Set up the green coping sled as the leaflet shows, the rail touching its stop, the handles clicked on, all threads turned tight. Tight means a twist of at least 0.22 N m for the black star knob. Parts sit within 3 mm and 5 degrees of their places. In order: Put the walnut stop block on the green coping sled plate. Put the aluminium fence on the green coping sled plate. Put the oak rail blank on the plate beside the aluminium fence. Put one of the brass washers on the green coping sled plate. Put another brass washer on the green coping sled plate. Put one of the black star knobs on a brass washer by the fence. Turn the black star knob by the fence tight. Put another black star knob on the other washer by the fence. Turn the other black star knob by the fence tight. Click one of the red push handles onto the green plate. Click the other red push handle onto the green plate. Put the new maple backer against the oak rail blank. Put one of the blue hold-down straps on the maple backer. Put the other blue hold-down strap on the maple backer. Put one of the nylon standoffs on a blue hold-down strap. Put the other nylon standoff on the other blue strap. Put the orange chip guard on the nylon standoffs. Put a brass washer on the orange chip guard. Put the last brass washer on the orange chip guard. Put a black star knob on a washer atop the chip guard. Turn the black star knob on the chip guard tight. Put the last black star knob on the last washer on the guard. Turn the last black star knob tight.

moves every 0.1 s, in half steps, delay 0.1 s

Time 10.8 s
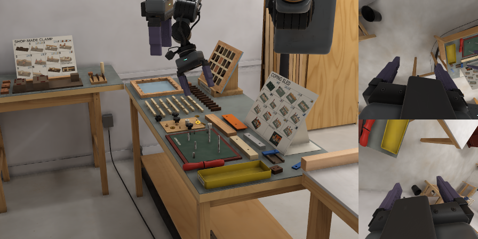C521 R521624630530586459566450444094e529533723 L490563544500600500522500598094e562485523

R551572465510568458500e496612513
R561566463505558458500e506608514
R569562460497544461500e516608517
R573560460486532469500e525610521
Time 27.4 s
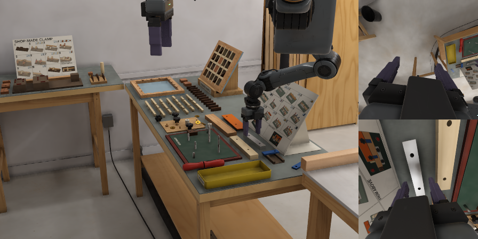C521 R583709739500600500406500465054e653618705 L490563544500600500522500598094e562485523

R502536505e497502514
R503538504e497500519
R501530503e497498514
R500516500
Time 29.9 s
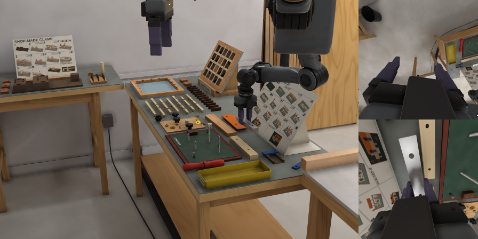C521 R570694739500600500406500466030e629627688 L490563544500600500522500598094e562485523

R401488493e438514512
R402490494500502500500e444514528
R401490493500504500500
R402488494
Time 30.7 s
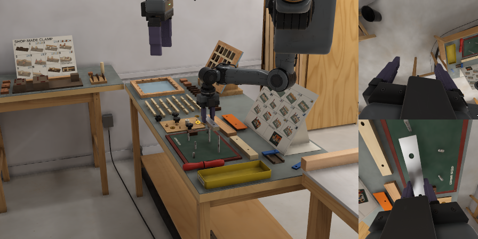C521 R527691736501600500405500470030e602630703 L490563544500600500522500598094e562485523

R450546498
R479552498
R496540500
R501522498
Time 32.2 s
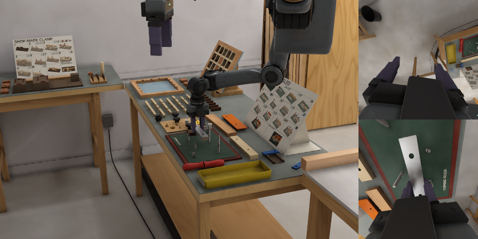C521 R518702735500600500404500471030e598628716 L490563544500600500522500598094e562485523

R459504489
R472510493
R488514496
R498514499
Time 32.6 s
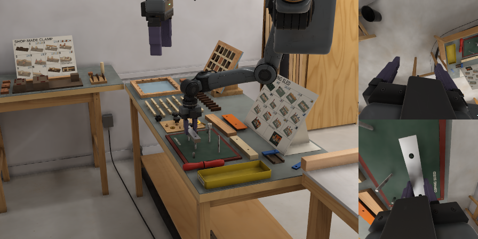C521 R511704733500600500404500471030e592626719 L490563544500600500522500598094e562485523

R498512499
R500506500
hold
hold
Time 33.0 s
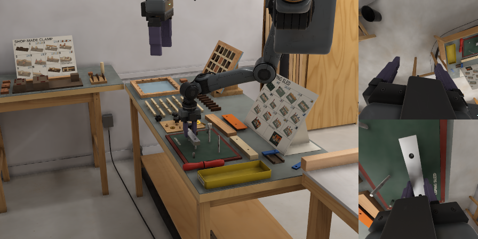C521 R511707733500600500404500471030e592626719 L490563544500600500522500598094e562485523

R500510500
R500520500
R500526500
R500526500
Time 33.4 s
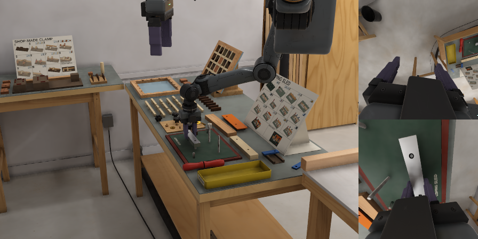C521 R511710732500600500404500471030e591625721 L490563544500600500522500598094e562485523

R500522500
R499514502
hold
R500500500
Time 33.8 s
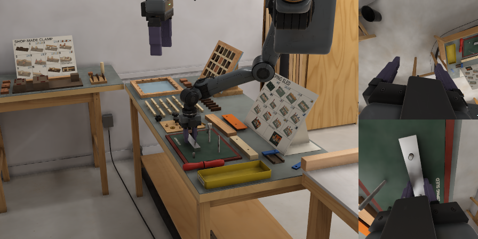C521 R511714733500600500404500471030e590625722 L490563544500600500522500598094e562485523

hold
hold
R501502498500500500512
hold
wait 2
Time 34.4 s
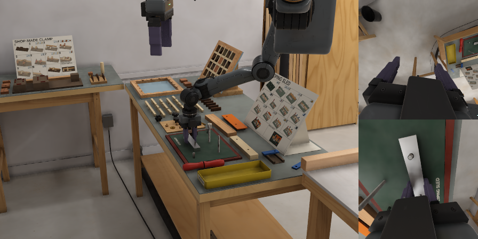C521 R511714733500600500404500471030e590625722 L490563544500600500522500598094e562485523

hold
R500500500
R499488502
R498468499
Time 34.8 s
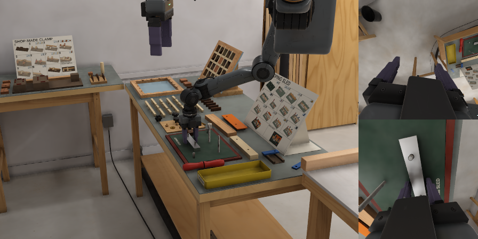C521 R511714732500600500404500471042e591625722 L490563544500600500522500598094e562485523

R505454513
R516446539500498500500e516508486
R525458566500498500532
R534486584500498500500
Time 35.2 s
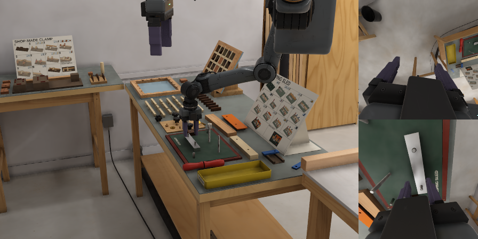C521 R513704738500600500404499470042e594626720 L490563544500600500522500598094e562485523

R536502598
R540508600499498497500
R537508596500496500500
R537508596
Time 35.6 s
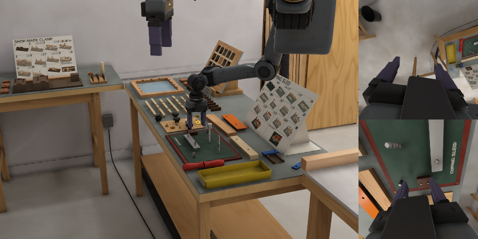C521 R521704759500600499405500469070e596623730 L490563544500600500522500598094e562485523

R541508598500498500500e504480546
R539508597e498476548
R539508597500498500500e496472554
R538506599e493468555
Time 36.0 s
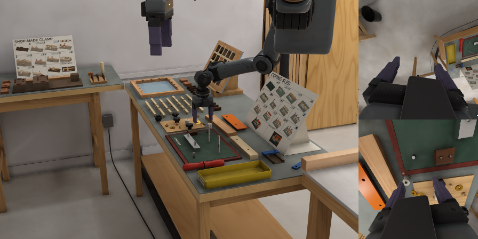C521 R530706781500600499406500467074e596618742 L490563544500600500522500598094e562485523

R539506597500496500500e486462556
R539508597e480456555
R532506585
R524504561503498499500
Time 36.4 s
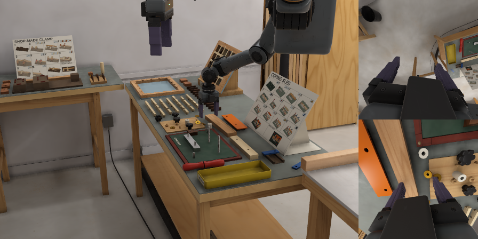C521 R538708803500600499406499465074e591608754 L490563544500600500522500598094e562485523

R514504534
R508502515
R502500505
hold
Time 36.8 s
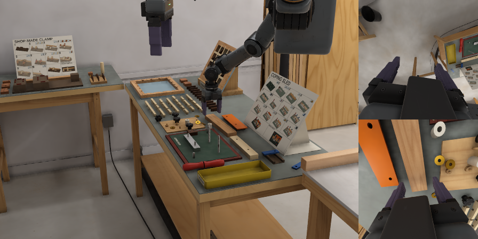C521 R541708810500600500407500464074e589605756 L490563544500600500522500598094e562485523

hold
R504504488
R510506476
R518510460
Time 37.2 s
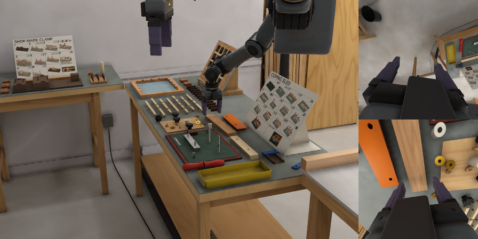C521 R542709807500600500407500464074e592608755 L490563544500600500522500598094e562485524

R521514453500502500500
R517528461
R508536479
R501528494
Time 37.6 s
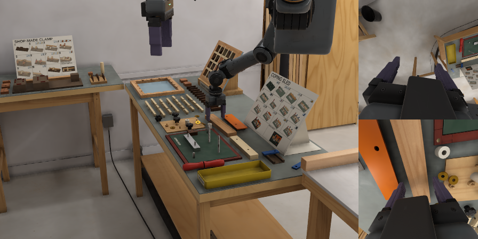C521 R545715799500600500406500465074e597613750 L490563544500600500522500598094e562485523

R500520500
hold
R500502500
hold
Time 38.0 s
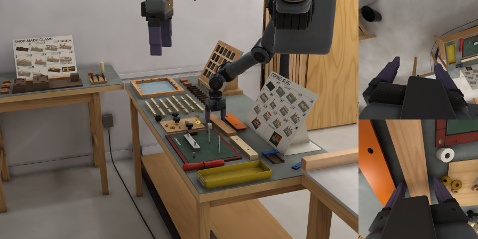C521 R545717799500600500406500465074e596612751 L490563544500600500522500598094e562485523

R500500500500500500460
R499500502500500500460
R500500500500500500460
hold
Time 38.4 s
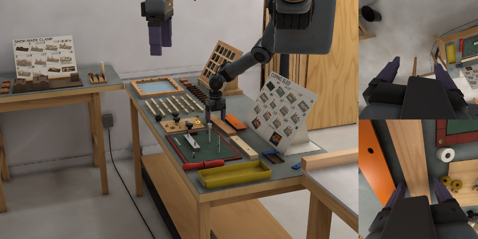C521 R545717799500600500406500465073e596612751 L490563544500600500522500598094e562485523

hold
R500500500500500500460
R500500500500500500490
R500500500500500500490
R500500500500500500490
hold
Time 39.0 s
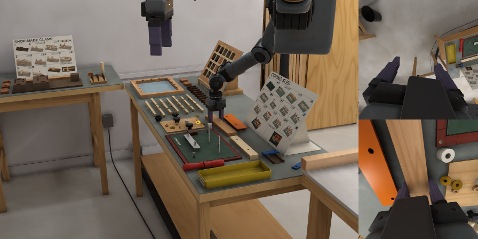C521 R545717799500600500406500465049e596612750 L490563544500600500522500598094e562485523

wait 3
R498480499
R498458499
R499436502
R500418500e524508492
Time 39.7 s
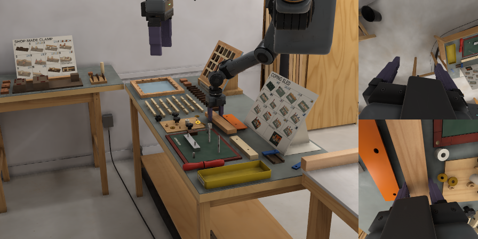C521 R545709799500600500406500465049e601613750 L490563544500600500522500598094e562485523

R498412495497506501500e513512487
R497420487498514499500e498512481
R495440478498522499500e486518471
R493460470498530499500e477526455
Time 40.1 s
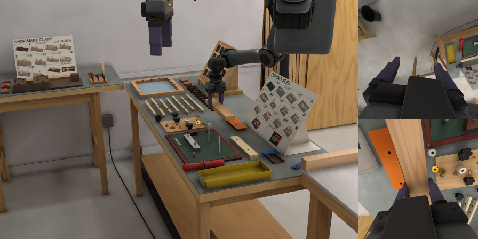C521 R545692796500600500403500474049e602617745 L490563544500600500522500598094e562485523

R494480463498536499500e473530442
R492492462498538499500e476528437
R493500461498536499500e482526437
R494500463498536499500e488522443
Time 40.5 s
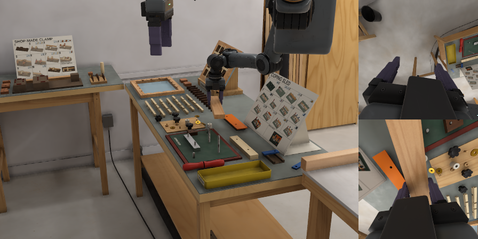C521 R543689788500600500400500502049e598623732 L490563544500600500522500598094e562485523

R494500463500536500500e494518450
R494500463500536500500
R494500463498534499500
R491500464498534499500
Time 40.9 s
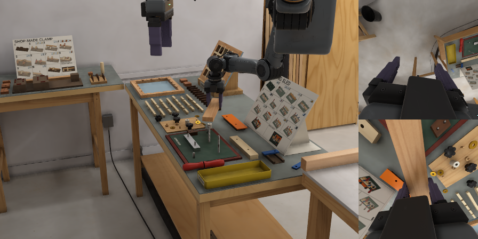C521 R542689780500600500404500530049e597626721 L490563544500600500522500598094e562485524

R491500464500536500500
R494500463500536500500
R494500463500534500500
R493498465500534500500
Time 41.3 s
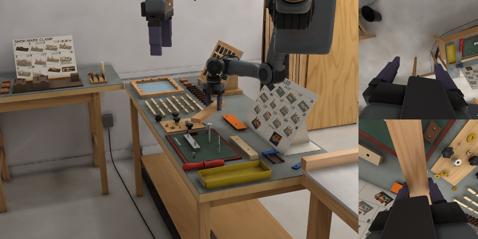C521 R540689772500600500416500555049e599628713 L490563544500600500522500598094e562485524

R494500463497536501500
R494500463497536501500
R493500465500534500500
R493500465500534500500
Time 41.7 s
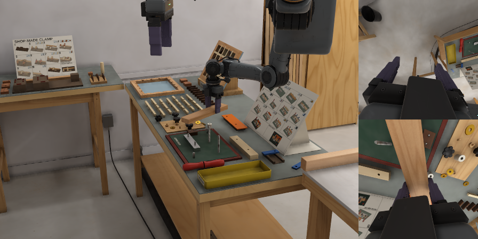C521 R539689764500600500435500576049e601629707 L490563544500600500522500598094e562485523

R494500463499534502500
R494498463499534502500
R494498463500536500500
R492500467500534500500
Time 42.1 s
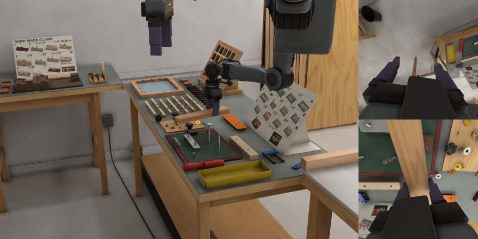C521 R538689756500600500458500591049e605630701 L490563544500600500522500598094e562485523

R496500480499520502500
hold
hold
R497498501
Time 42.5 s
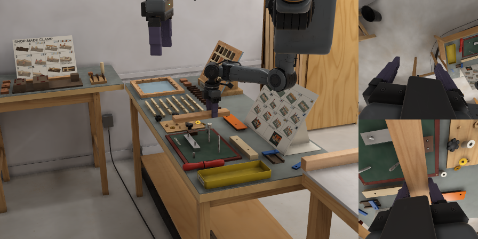C521 R537690753500600499466500594049e606630700 L490563544500600500522500598094e562485523

R498498499500500500500
hold
R499500493500508500500
R495500478500524500500
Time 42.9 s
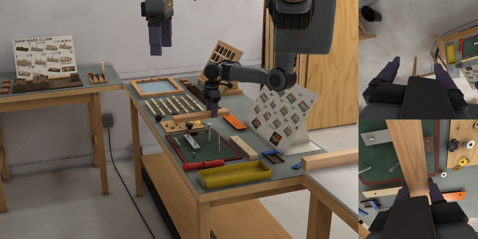C521 R537690753500600500469500595049e606630700 L490563544500600500522500598094e562485523

R493498465500532500500
R492498462499534502500
R494500463499536502500
R493500465499536502500
